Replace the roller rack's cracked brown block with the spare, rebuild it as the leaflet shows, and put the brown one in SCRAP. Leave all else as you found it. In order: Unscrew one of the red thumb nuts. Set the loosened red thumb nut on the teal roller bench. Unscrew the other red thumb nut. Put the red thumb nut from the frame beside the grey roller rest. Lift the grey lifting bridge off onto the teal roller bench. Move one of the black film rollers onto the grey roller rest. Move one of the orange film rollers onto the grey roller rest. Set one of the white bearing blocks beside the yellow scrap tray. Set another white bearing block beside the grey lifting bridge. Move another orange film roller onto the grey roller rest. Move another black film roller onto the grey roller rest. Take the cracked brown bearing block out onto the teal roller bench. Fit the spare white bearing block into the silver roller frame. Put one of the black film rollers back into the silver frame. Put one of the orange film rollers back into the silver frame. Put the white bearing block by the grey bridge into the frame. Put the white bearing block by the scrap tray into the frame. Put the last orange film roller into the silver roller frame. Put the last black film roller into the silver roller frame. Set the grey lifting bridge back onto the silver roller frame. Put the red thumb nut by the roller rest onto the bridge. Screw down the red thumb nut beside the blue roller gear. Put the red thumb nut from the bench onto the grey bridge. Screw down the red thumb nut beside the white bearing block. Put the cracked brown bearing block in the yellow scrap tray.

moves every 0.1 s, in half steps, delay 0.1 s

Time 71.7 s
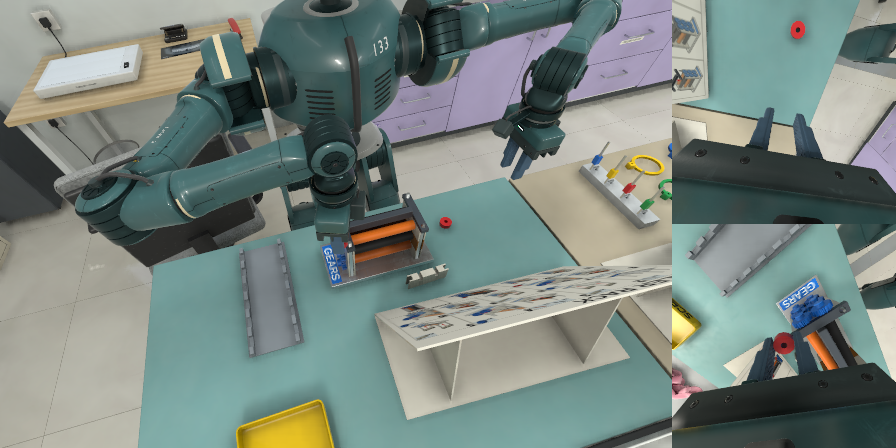C553 R493625329500600500518500598027e422583322 L585630378500600500474500597029e627574440

R416550424500554500500
R416552424497554501500
R416554424499554502500
R417554422500554500500
R417552422500554500500
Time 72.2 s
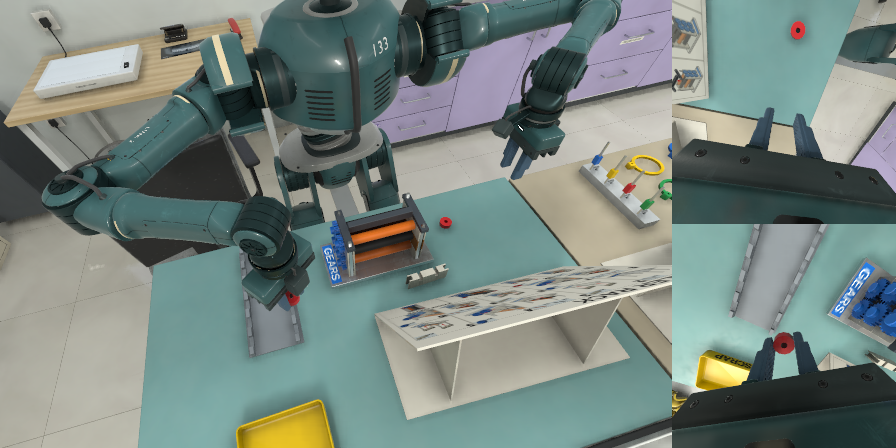C553 R470638308500600501564499577027e401589331 L585630377500600500474500597029e627574440

R416552424497554501500
R418552425497552501500
R422550426500550500500
R428546433500546500500
R442538446497538501500
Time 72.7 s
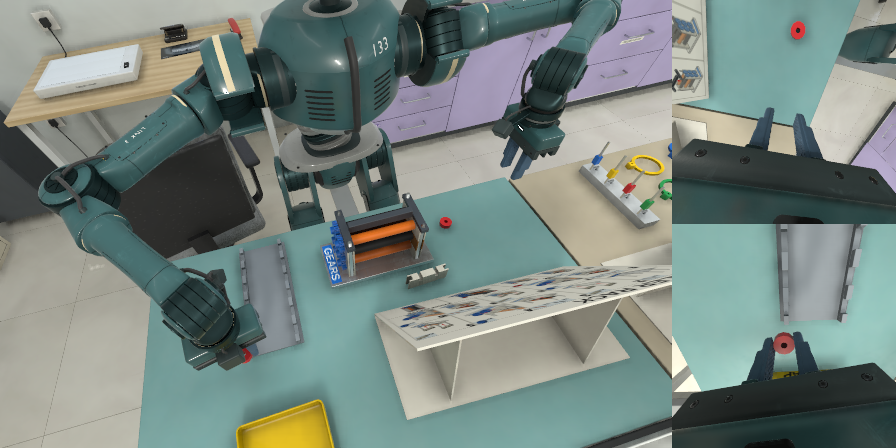C553 R447652288500600501592499538027e393593338 L585630377500600500474500597029e627574440

R459528460497528501500
R478514478499516502500
hold
R500500500500500500500
hold
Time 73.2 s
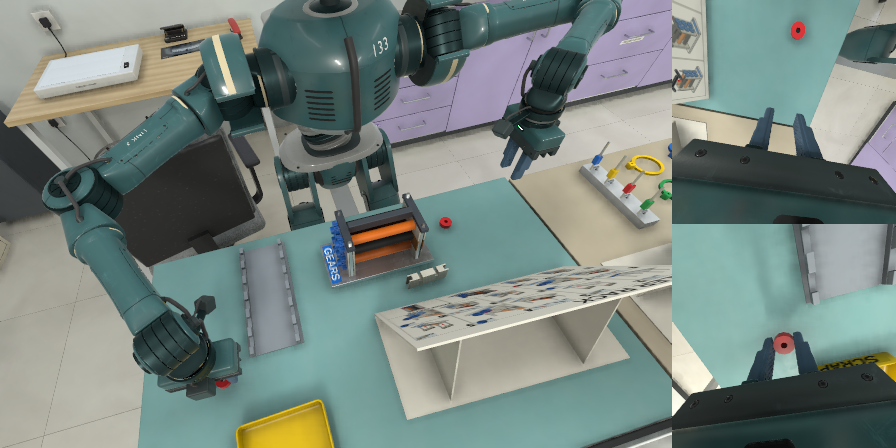C553 R440657281499600500598501521027e392595338 L585630377500600500474500597029e627574440

hold
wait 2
R502518501
R502534501
R500534500
R500520500498500499510
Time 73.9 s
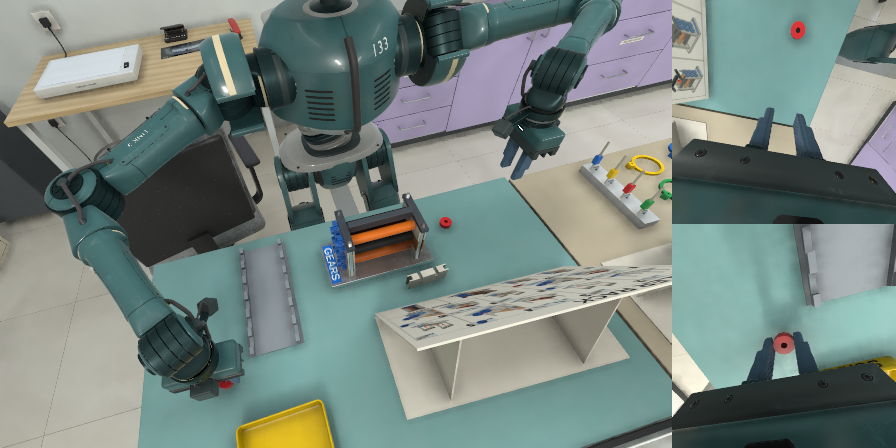C553 R440661281500600500598500521027e393596338 L585630377500600500474500597029e627574440

hold
R500502500
hold
hold
hold
R500476500 L470498490
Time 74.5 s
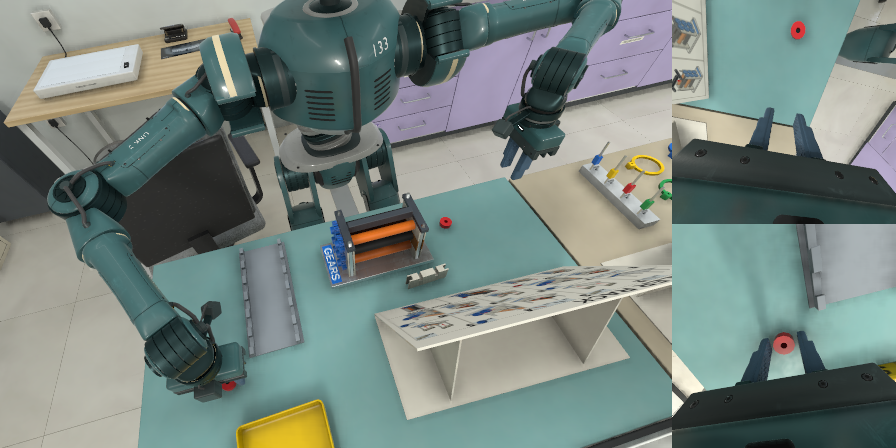C553 R440664281500600500598500521037e393597338 L585630377500600500474500597029e627574440

R500450500500506500490 L436496476
R499430497500534500500 L407492463
R500422500502564501500 L388490457e467432374
R500426500500584500500 L380490456e447430365
R500438500500596500500 L378490455497502501500e433442369
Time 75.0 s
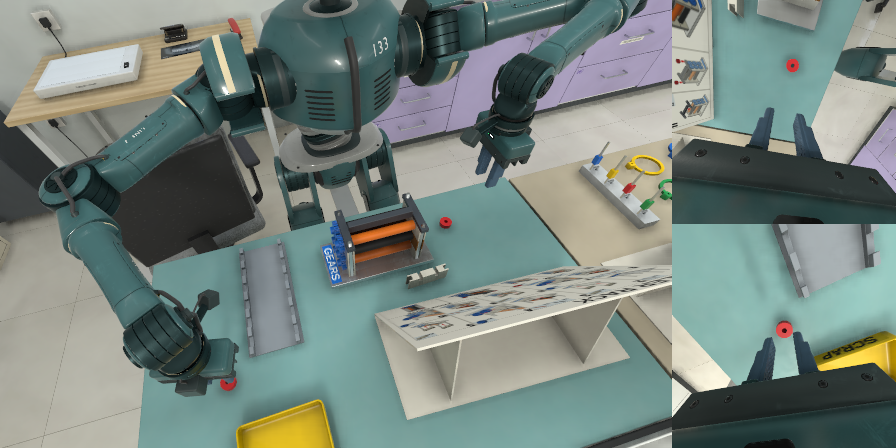C553 R440650281500600500600500497027e392593338 L567629371500600501474499597029e623563419

R500446500500600500500 L377490453e421456375
R500450500500600500500 L377490453e411466384
R500452500500596500500 L377492453e403474396
R500454500500590500500 L379492454e399482408
R500464500500572500500 L385492458499502502500e402490424
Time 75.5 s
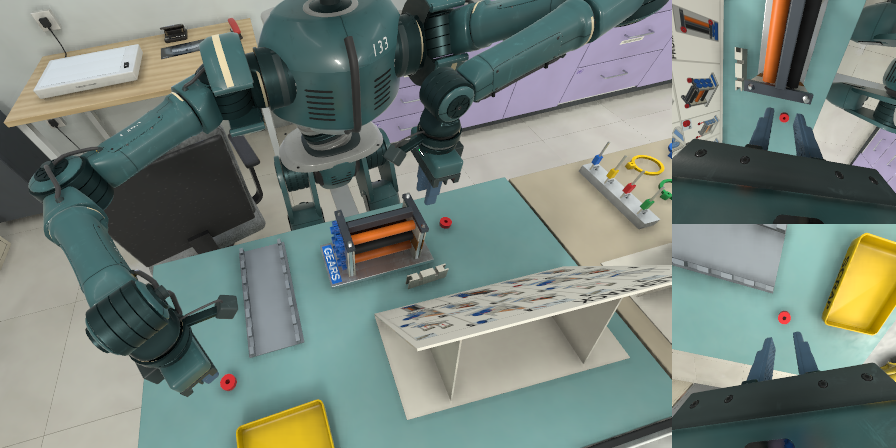C553 R440635282500600500560500420027e392589338 L534627359501600500475500597029e601551386

R501474498500552500500 L397492460e408494441
R500486500499528502500 L422496469
L446496479
R500500500500500500500 L472498488
hold
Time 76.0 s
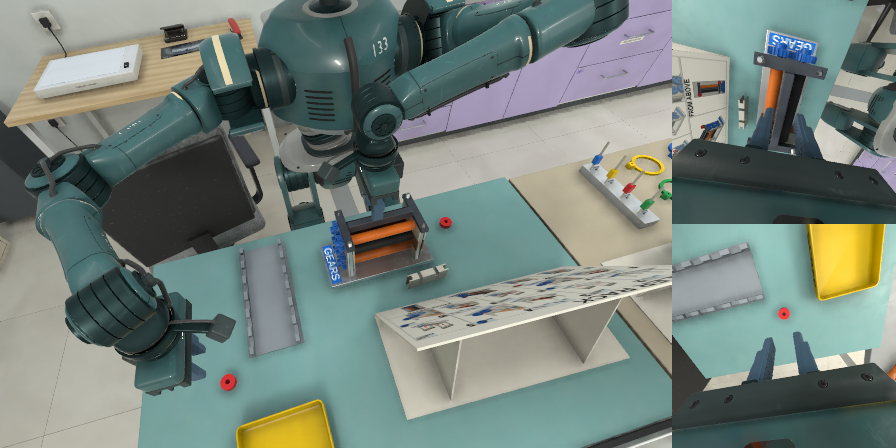C553 R440629281500600500524500403027e392587337 L510625350500600500476500597029e579549372

hold
hold
hold
hold
hold
L503518499500498500500
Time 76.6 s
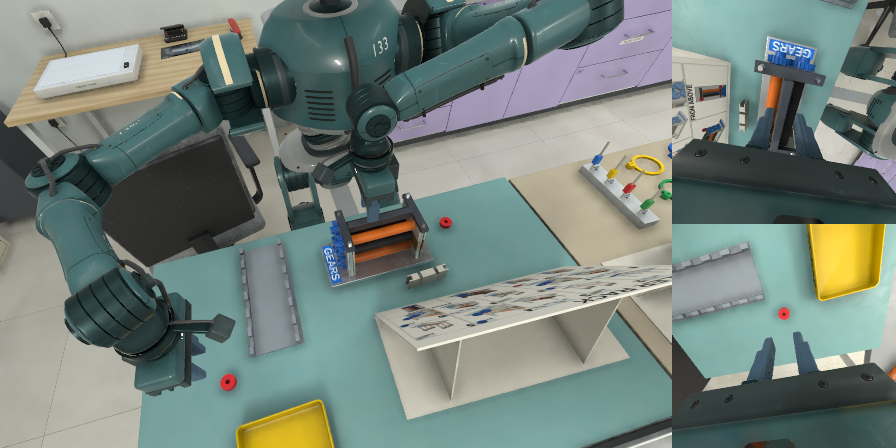C553 R440629281500600500524500403027e392587337 L509625350500600500476500597029e578549371

L503536497500496500500
L503540499
L500532500500500500481
L500518500
hold
